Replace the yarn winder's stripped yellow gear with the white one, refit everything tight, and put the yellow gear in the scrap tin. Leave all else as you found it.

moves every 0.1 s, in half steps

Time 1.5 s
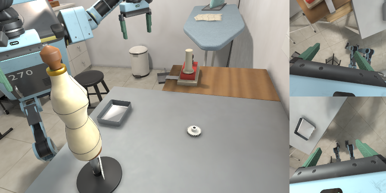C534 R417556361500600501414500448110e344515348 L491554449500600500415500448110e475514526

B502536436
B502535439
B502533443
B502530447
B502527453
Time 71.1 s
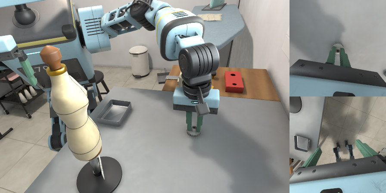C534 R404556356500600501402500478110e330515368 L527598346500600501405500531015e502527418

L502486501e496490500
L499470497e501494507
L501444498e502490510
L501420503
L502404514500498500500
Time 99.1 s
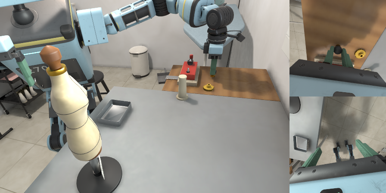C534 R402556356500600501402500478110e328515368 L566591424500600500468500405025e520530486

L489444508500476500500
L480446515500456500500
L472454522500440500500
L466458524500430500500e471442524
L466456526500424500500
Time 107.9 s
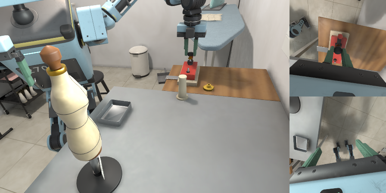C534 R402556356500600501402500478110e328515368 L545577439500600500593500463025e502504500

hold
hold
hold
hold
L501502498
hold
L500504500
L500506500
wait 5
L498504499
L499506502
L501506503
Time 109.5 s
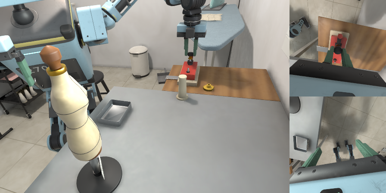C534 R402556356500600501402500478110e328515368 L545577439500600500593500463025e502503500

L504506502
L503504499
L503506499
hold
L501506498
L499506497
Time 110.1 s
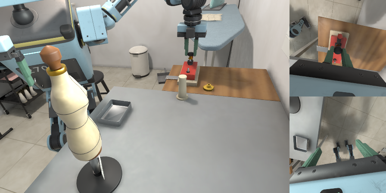C534 R402556356500600501402500478110e328515368 L545577439500600500593500463025e502504500

L497506496
hold
L496506498
L494506499
L495504502
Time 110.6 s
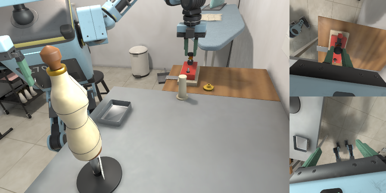C534 R402556356500600501402500478110e328515368 L545577439501600500593499463025e502503500

L497506505
hold
L501506507
L503506508
L504506506
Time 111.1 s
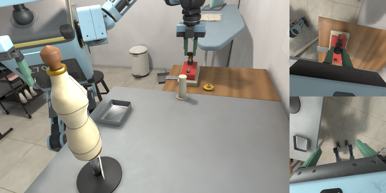C534 R402556356500600501402500478110e328515368 L545577440500600499593500463025e502503501

L505506503
L506506501
L505506498
L504504497
L504506495
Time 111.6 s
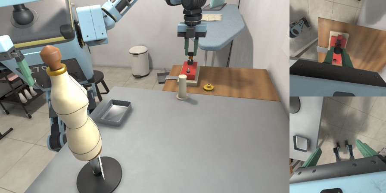C534 R402556356500600501402500478110e328515368 L545577440500600500593500463025e502504500

L503506495
L501506494
L498506495
hold
L495506496
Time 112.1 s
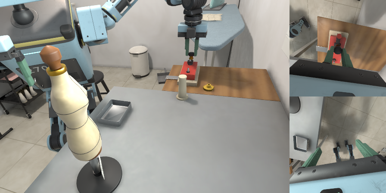C534 R402556356500600501402500478110e328514368 L546577439500600500593500464025e503504500

L494506495
hold
L495504497
L500502500
L502502501
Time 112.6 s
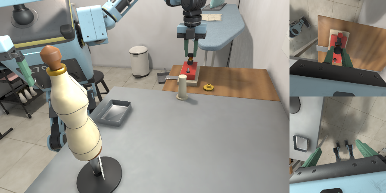C534 R402556356500600501402500478110e328515368 L545578438500600500593500463025e503504500

L502504501
L500504500
L499504502
L499506502
L499508502
L500508500
hold
L500506500501500503500
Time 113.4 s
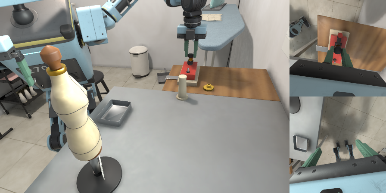C534 R402556356500600501402500478110e328514368 L545578438500600500593500463025e503504500

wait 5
L497506501
L499506502
L501506503
hold
L502506501
L503506499
hold
hold
L501506498
L500506496
L499506497
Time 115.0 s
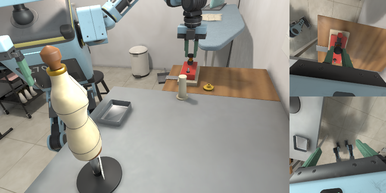C534 R402556356500600501402500478110e328515368 L545578438499600500593501464025e503504499

hold
L496506498
hold
L496506500
hold
L495506502
L496506505
hold
L498506504
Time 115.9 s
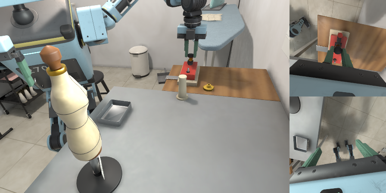C534 R402556356500600501402500479110e328515368 L545578438500600500593500463025e503504500

L497506505
L499506506
L501506507
L504506506
L505506504
L502500501500500500500
hold
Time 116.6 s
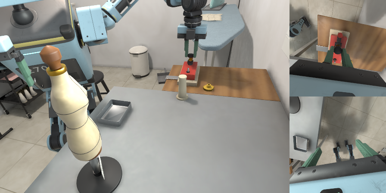C534 R402556356500600501402500478110e328515368 L545578438499600499593500463025e503504500

hold
hold
hold
L501500503500546500500
L502500501500592500500
L502500501500610500500
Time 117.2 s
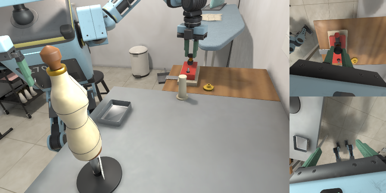C534 R402556356500600501402500478110e328514368 L545578438499600500576501435025e504508502

L503500499500612500500
L503500499499612502500
L503500499499612502500
L504500497500612500500
L504500497498612499500
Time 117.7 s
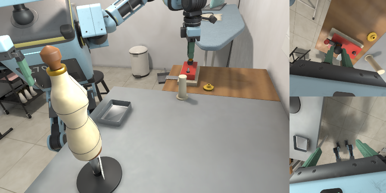C534 R402556356500600501402500478110e328515368 L545578439499600501484501401025e508516505

L504500495498612499500
L503500495498612499500
L503500493497612501500
L502500492497612501500
L502500492497612501500
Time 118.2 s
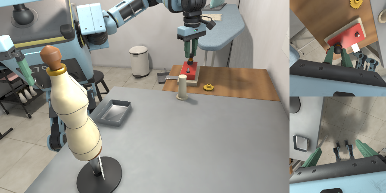C534 R402556356500600501402500478110e328515368 L545578440500600502407501463025e510522507

L503500490497614501500
L501500489497614501500
L501500489496612503500
L499500488498612504500e508526502
L499500488498612504500e509526500
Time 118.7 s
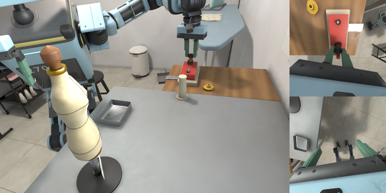C534 R402556356500600501402500478110e328515368 L545579440502600501421500561025e511527508

L498500490496612503500e506520501
L496500489496614503500e504514500
L496500489499614502500e505516498
L496500489499612502500e505516498
L495500491498612504500e505516498
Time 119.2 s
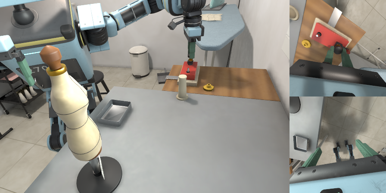C534 R402556356500600501402500478110e328515368 L546579439501600500512500599025e512531508

L495500491499606502510
L495500491499568502500
L499500497499524502500
hold
L500500500500492500500
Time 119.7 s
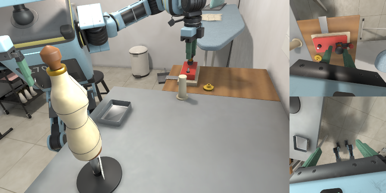C534 R402556356500600501402500479110e328515368 L545579438500600499558500581035e513533508

L500500500500454500500
L500500500500410500500
L500500500500390500500
L500500500500388500500
L500500500500388500500e498492499
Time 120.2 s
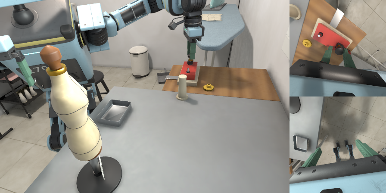C534 R402556356500600501402500478110e328515368 L545579438500600500488500599035e512530508

L500500500501386498500
L500500500501386498500
L499500502500388500500
L499500502500388500500
L500500500500386500500
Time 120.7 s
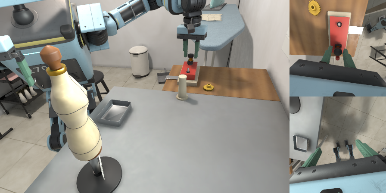C534 R402556356500600501402500478110e328515368 L545579438501600501408500539035e511526507

L502500501500386500500e497488496
L500500500500388500500
L499500502500388500500
L499500502501388498500
L499500502500388500500
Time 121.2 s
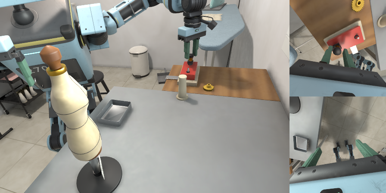C534 R402556356500600501402500478110e328515368 L545579439500600501421501439035e510521506

L500500500500388500500
L502500501500386500500
L500500500500386500500
L500500500500386500500
L499500502500388500500
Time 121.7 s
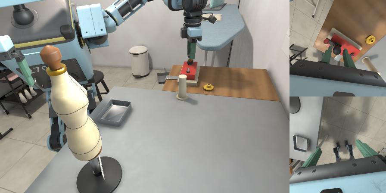C534 R402556356500600501402500478110e328515368 L545579438499600500513500401035e507514504

L499500502500388500500
L500500500500386500500
L500500500501386498500
L500500500501388498500
L499500502500388500500
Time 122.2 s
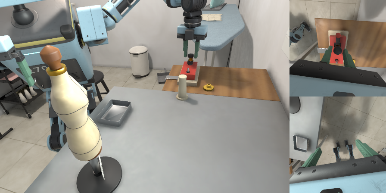C534 R402556356500600501402500478110e328515368 L545579438500600500592500461035e503505500

L501500503500394500500
L502500501500432500500
hold
hold
L500500500500500500486
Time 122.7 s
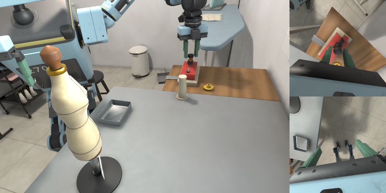C534 R402556356500600501402500478110e328515368 L545579438500600499599501512035e501500497

hold
hold
hold
hold
hold
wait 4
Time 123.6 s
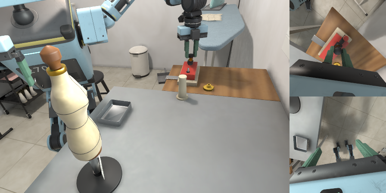C534 R402556356500600501402500478110e328515368 L545579438500600499599500511025e501500497

L500500500500546500500
L500500500500594500500
L500500500499612502500
L501500498499612502500
L501500498499612502500
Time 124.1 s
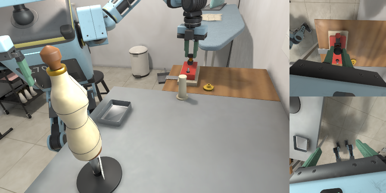C534 R402556356500600501402500478110e328515368 L545579439499600500586501449025e504508502

L501500498499612502500
L501500498499612502500
L502500496499612502500
L500500496497612501500
L500500496498610499500
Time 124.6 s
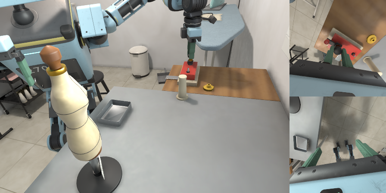C534 R402556356500600501402500478110e328515368 L545579439499600501490501401025e508517505

L500500496498612499500
L501500494497612501500
L501500494499612502500
L501500494497612501500
L501500494497612501500
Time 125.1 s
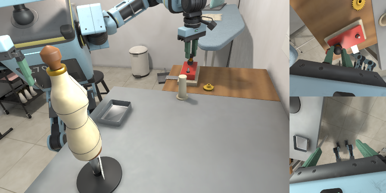C534 R402556356500600501402500478110e328515368 L545579439500600502409501458025e510522507

L501500494497612501500
L500500491497612501500
L500500491499612502500e508524502
L500500491499612502500e508524502
L500498491496612503500e505520503
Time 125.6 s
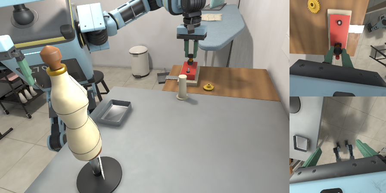C534 R402556356500600501402500478110e328515368 L545579440501600502417500556025e512528508

L500498491496612503500e504514502
L500498491497612501500e504514500
L500498491497614501500e504516500
L500498491497614501500e504516500
L498498490497612501500e505514498
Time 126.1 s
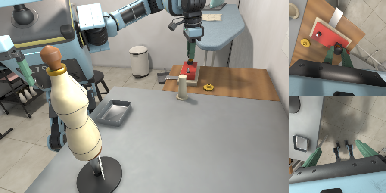C534 R402556356500600501402500478110e328515368 L545579440501600500507500600025e512532508

L498498490497604501510
L500498491497566501509
hold
L498500499500504500500
L498500499500492500500
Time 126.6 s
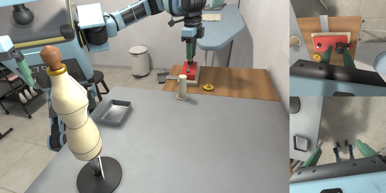C534 R402556356500600501402500479110e328514368 L545579438501600499554500584034e513533508

L498500499500454500500
L500502500500412500500
L500500500500390500500
L498500499500386500500
L498500499498386499500e497492501
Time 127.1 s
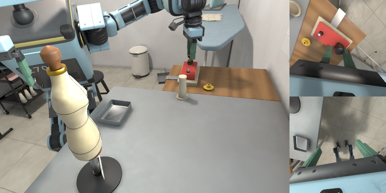C534 R402556356500600501402500478110e328514368 L545579438501600500482500598034e512530508

L498500499498386499500
L499500502500386500500
L501500503500388500500
L502500501500388500500
L500500500500386500500
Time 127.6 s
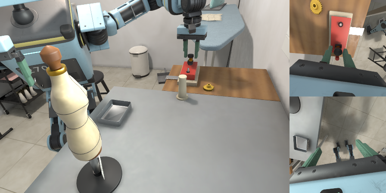C534 R402556356500600501402500478110e328514368 L545579438501600500410501544034e511527507

L499500502500386500500
L499500502500388500500
L500500500500388500500e495484496
L502500501500386500500
L500500500500386500500
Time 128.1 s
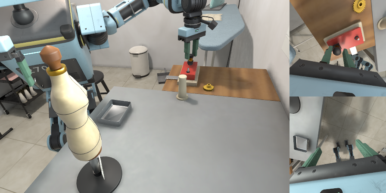C534 R402556356500600501402500478110e328515368 L545579438500600501424500436034e510522506

L499498502500386500500
L500498500500388500500
L500500500500388500500
L500502500500386500500
L499500502500386500500
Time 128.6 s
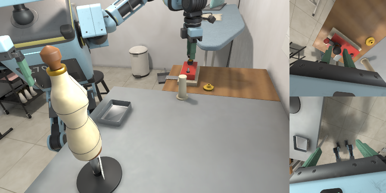C534 R402556356500600501402500478110e328514368 L545579438499600500518500402034e507514504

L499500502500388500500
L499500502500388500500
L502500501502388501500
L502500501502388501500
L500498500501386498500
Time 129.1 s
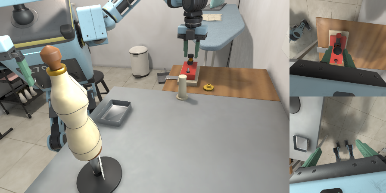C534 R402556356500600501402500478110e328514368 L545579438499600500594501466034e504505500

L499498502501394498500
L499500502500434500500
L502500501500476500500
hold
L500500500500500500487
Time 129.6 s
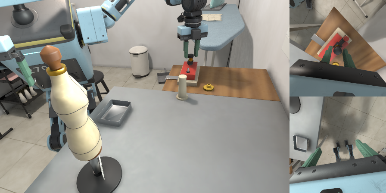C534 R402556356500600501402500478110e328514368 L545579438499600500599501517034e501500497

hold
hold
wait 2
L500500500500502500496
hold
hold
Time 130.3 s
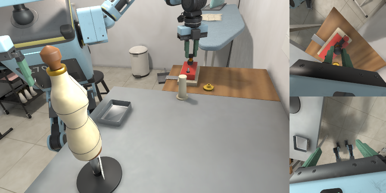C534 R402556356500600501402500478110e328515368 L545579438499600499599501516025e501500497

hold
hold
L500500500500546500500
L500500500500592500500
L501500498497610501500
L499500497497612501500
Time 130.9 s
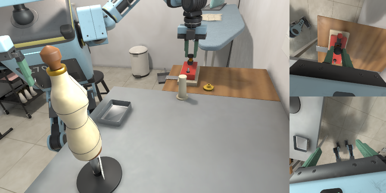C534 R402556356500600501402500478110e328515368 L545579439499600500589501454025e504506501

L499500497499614502500
L499500497499614502500
L499500497497612501500
L500500496499612502500
L500500496499612502500
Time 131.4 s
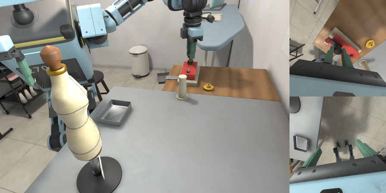C534 R402556356500600501402500478110e328515368 L545579439499600501504501400025e508515504

L500500496497614501500
L500500496497614501500
L500500496497614501500
L501500494497612501500
L501500494497612501500
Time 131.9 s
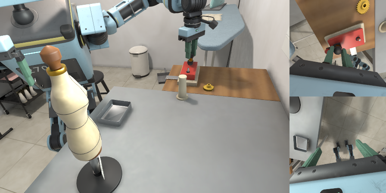C534 R402556356500600501402500478110e328515368 L545579439500600502422501438025e510522506

L501500494497612501500e509528504
L501500494497614501500
L499500493497614501500
L500500491497614501500
L500500491499614502500
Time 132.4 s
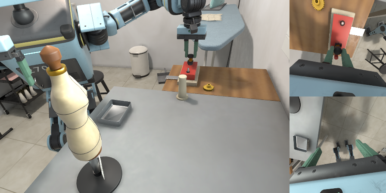C534 R402556356500600501402500478110e328514368 L545579439501600501411500546025e511527508

L500500491499612502500
L500500491497612501500
L500500491496614503500e505520503
L500500491496614503500e506522501
L500500491497614501500e504516500
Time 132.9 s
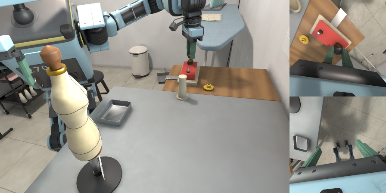C534 R402556356500600501402500478110e328514368 L545579440501600501495499600025e512531508

L500500491497614501500e503512499
L500500491497606501510e503510499
L500500491497566501509e503508499
hold
hold
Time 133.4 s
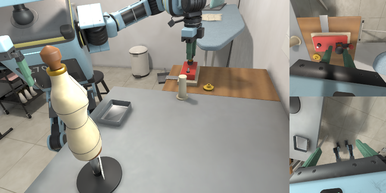C534 R402556356500600501402500479110e328514368 L545579438501600500554500584034e513533508

L498500499500492500500
L500500500500454500500
L500500500500412500500
L498500499498390499500
L498500499498388499500
